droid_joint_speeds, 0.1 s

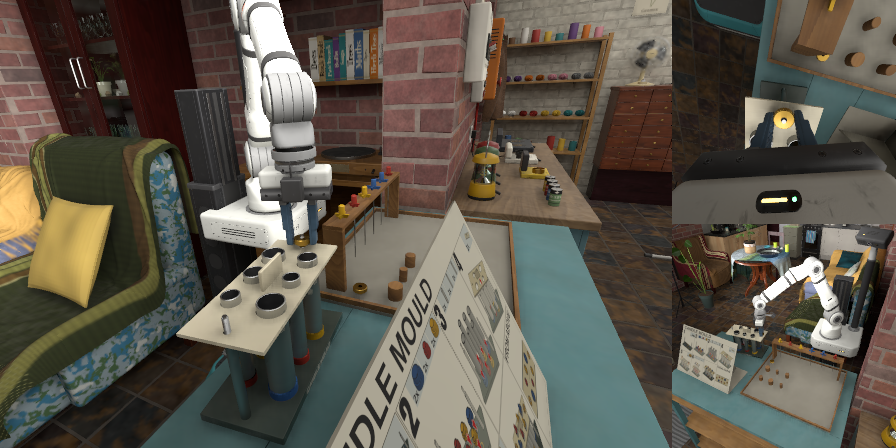R joints 49 23 102 0 55 -158, 397 -392 175, 0 0 -100, 95 32 0, 29. Torso joints 502. Base. Camera 667 -841 416, -38 84 -39, 92 40 -5

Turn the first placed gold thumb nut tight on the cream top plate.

[0.04, 0.01, -0.01, 0.09, 0.02, 1.92, 0.79, 0.000, 0.000, 0.000, 0.00]
